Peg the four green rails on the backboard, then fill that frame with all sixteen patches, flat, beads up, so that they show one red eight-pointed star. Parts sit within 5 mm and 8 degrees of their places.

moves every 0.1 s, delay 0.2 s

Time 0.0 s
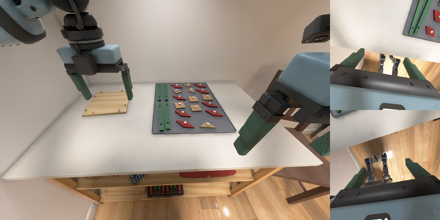C541 R544540273500600499600500500110e617507266 L460546316500600500600500500110e396508277 E500541

hold
B501500497
B503501488
B507503475
B510504462
B513505452
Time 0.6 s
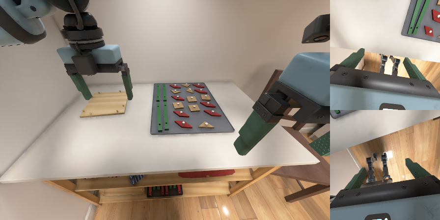C541 R544540273500600499600500500110e616507268 L460546317500600500600500500110e395508275 E501541

B516505443
B519506435
B520506429
B521507424
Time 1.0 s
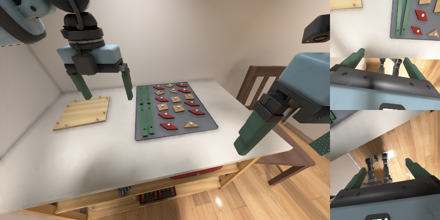C541 R544540273500600499600500500110e617507266 L460546317500600500600500500110e396508277 E501541

B521507422
B521507423
B521506426
B520506429
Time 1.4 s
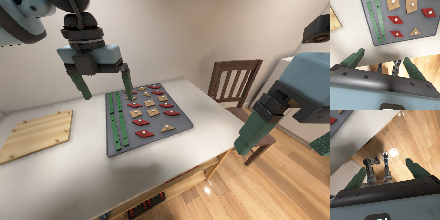C541 R544540273500600499600500500110e616507268 L460546317500600500600500500110e394508273 E500541

B518506435
B515505444
B512504454
B509504465
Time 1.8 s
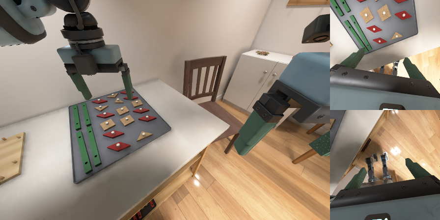C541 R544540273500600499600500500110e617507266 L460546316500600500600500500110e396507276 E500541

B506503477
B503501489
hold
hold
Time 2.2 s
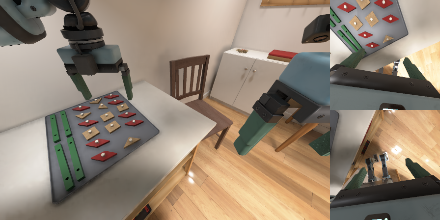C541 R544540273500600499600500500110e617507266 L460546316500600500600500500110e396507276 E500541

hold
hold
hold
hold
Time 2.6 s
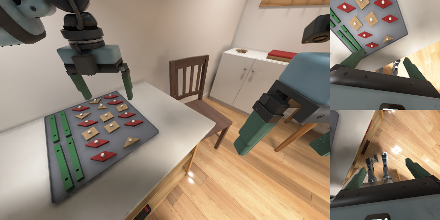C541 R544540273500600499600500500110e617507266 L460546317500600500600500500110e396508277 E501541

L497502499500499500460
L492505499500497500460
L480513498500492500460
L469520496500488500460
L461525495500485500460
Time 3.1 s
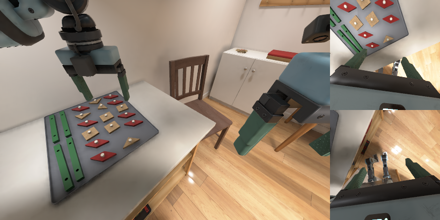C541 R544540273500600499600500500110e617507266 L455549316499600500600501506076e392509275 E501541

L457527495500484500470e466517478
L455528494500483500500e467517475
L456527494500483500500e470518475
L456528494499483500500e472519474
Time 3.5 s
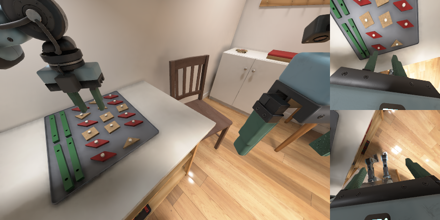C541 R544540273500600499600500500110e617507266 L440559314500600500597500526031e378517266 E500541

L456529495499483500500
L457530495500483500500
L460529495500485500500
L466529496500487501500
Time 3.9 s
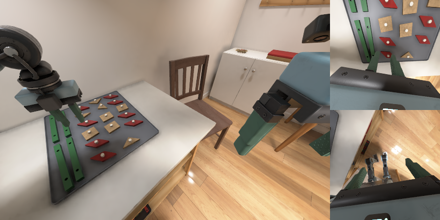C541 R544540273500600499600500500110e617507266 L421571311500600499587500550031e367525255 E500541

L472529497500490501500
L481529497500493500500
L487527498500495500500
L493523500e497504495
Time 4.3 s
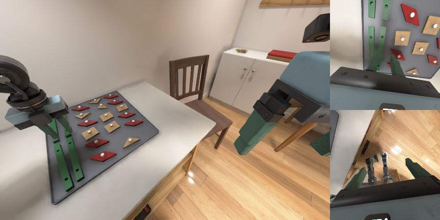C541 R544540273500600499600500500110e617507266 L407584309500600499577501564031e362533247 E500541

L498519500500499500500
L500513501
L500510500
L500505500
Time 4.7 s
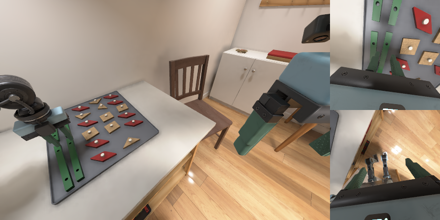C541 R544540273500600499600500500110e617507266 L405593309500600499574501567031e361535246 E500541

L500503500
hold
L500500500
hold
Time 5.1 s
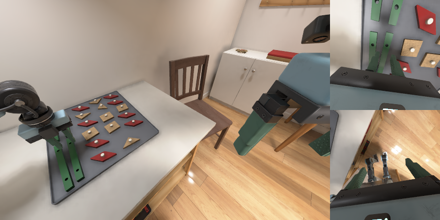C541 R544540273500600499600500500110e617507266 L405596309500600499574501567031e361535246 E500541

hold
L500503500
L500507500
L500511500
L501514500
L501514499
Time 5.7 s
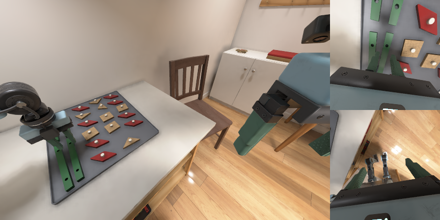C541 R544540273500600499600500500110e617507266 L405598309500600500574500567031e361536246 E500541

L500511500
L499507500
L500504500
hold
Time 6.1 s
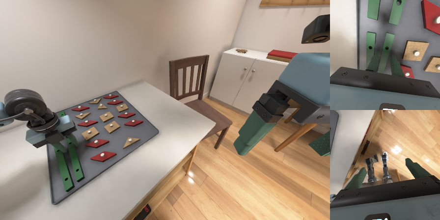C541 R544540273500600499600500500110e617507266 L405603309500600499574501567031e361537247 E500541

hold
hold
L500500500501500500469
hold
hold
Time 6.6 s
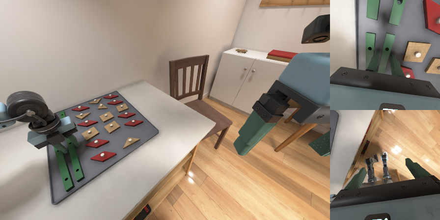C541 R544540273500600499600500500110e617507266 L405603309500600500574500567031e361537247 E500541

hold
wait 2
L499496500
L498490499500499500500
L494480497500497500500
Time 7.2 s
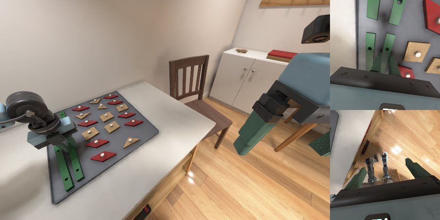C541 R544540273500600499600500500110e617507266 L405602309500600500574500567019e361537246 E500541

L487472494499494500500
L476472491499489500500
L466477487500484500500
L460486486500482500500
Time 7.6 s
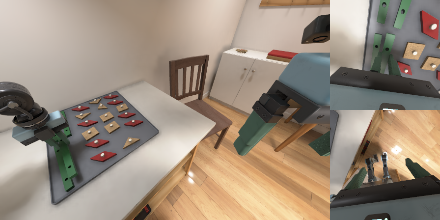C541 R544540273500600499600500500110e617507266 L399593307500600500568500574019e359536241 E500541

L459495485500482500500
L459500485500482501500
L459501485500481501500
L459500485500481500500
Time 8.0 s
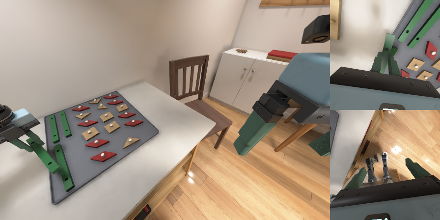C541 R544540273500600499600500500110e617507266 L382589300500600500545500589019e355540228 E500541

L459500484500481500500
L459500484499482500500
L459500485499482500500
L459500485500482500500
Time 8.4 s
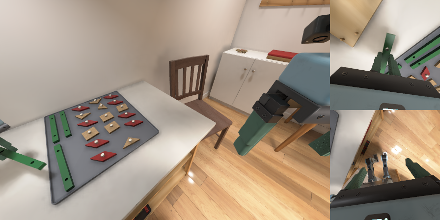C541 R544540273500600499600500500110e617507266 L362589292500600500516500599019e354543217 E501541

L459500485500481501500
L500500500500500500500
hold
hold
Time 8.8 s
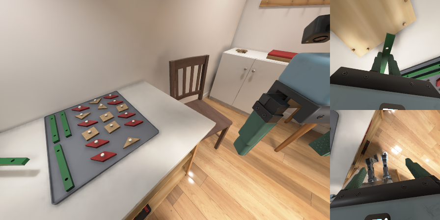C541 R544540273500600499600500500110e618507267 L355589290500600500505500600019e354545213 E501541

hold
hold
R500500500 L500500500
R504500502 L498500499500499500500
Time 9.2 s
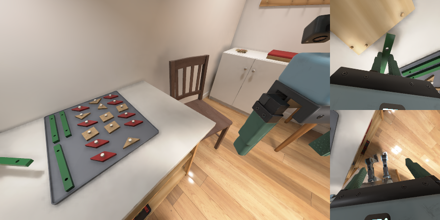C541 R544540273500600499600500500110e617507266 L355589290500600500505500600019e354544214 E501541

R509500505 L494500498500497500500
R520500512 L484500494500492500500
R530500519 L474499490500488500500
R537500523 L466500487500485500500
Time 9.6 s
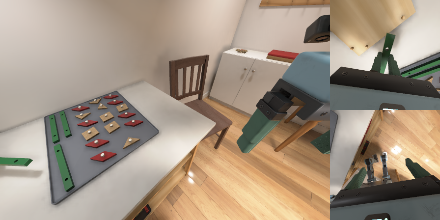C541 R550540277500600499600500500110e620510265 L350589288500600500497500600019e354544212 E501541

R539500523e519515484 L462500486500483500500
R534500520e516510484 L461500486500482500500
R527500517e511510490 L460500485500482500500
R519500512e506506494 L460500485500482501500
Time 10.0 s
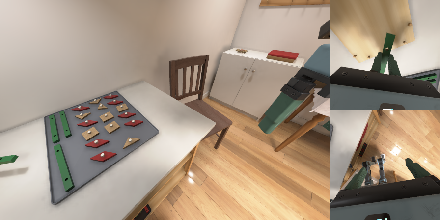C541 R564540285500600499600500500110e629517258 L336589283501600500475500597019e354545209 E500541

R512500508e504504496 L460500486500482501500
R506499503 L460500486500482500500
R502500501 L461501486500482500500
L463504487500483501500
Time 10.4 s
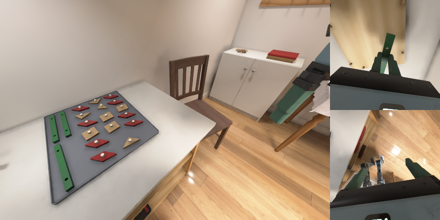C541 R570540289500600499600500500110e631519257 L319589276501600500450500587019e354545208 E500541

L466507487500485501500
R500500500 L472511489500487501500
L478513492500489500500
L484512495500493500500
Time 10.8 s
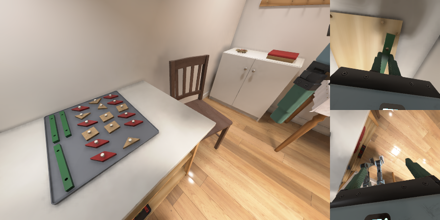C541 R570540289500600499600500500110e631519257 L304593270500600500430500571019e354544212 E500541

L490508497500496501500
L496505499500498501500
hold
L500501500
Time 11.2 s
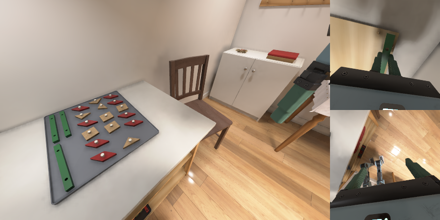C541 R570540289500600499600500500110e631519257 L300596269500600500426500567019e354544214 E500541

hold
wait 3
L499500501
L497501502
L496501503
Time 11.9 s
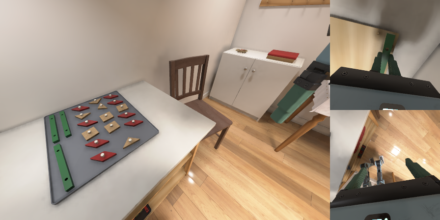C541 R570540289500600499600500500110e631519257 L300596269500600500426500567019e354544214 E500541

L495501503
L495501503
L495502503
L496502503
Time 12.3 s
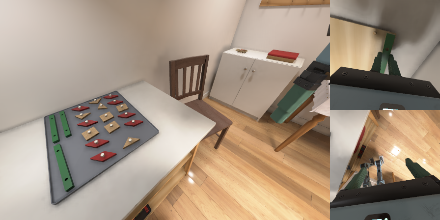C541 R570540289500600499600500500110e631519257 L298597270500600500426500567019e354543217 E500541

L498503503
L499504501
hold
L500502499
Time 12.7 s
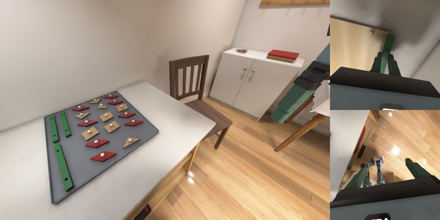C541 R570540289500600499600500500110e631519257 L297598271500600500426500567019e354543219 E500541

L500503500
L500505500
L500505500
L499505500
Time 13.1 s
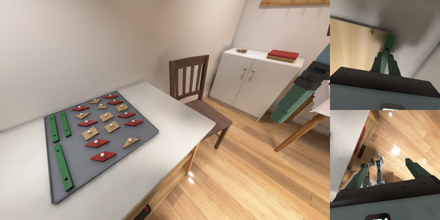C541 R570540289500600499600500500110e631519257 L297600271500600500426500567019e354543219 E500541

L499504500
L499504500
hold
hold
